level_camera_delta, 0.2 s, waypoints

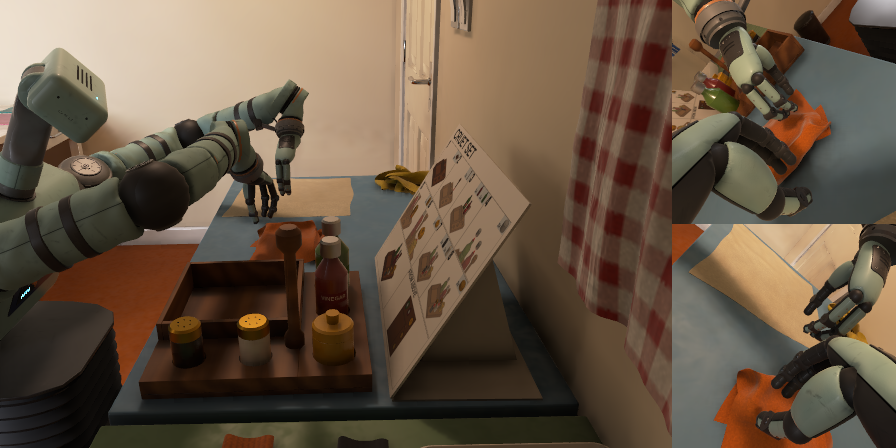R -163 415 1103, 0 100 0, 45 -1 89, 24, tips 13 21 104, 18 57 106, 3 58 105. L -122 395 1218, 0 100 0, 0 0 100, 24, tips 13 -21 104, 17 -57 106, 4 -57 105. Base. Camera 482, -1 37 93, 100 2 0

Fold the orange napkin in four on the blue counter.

R502500492500513500501t500500500i500500500m501500500 L500500501500500500501t500500500i500500500m500500500 B500500500
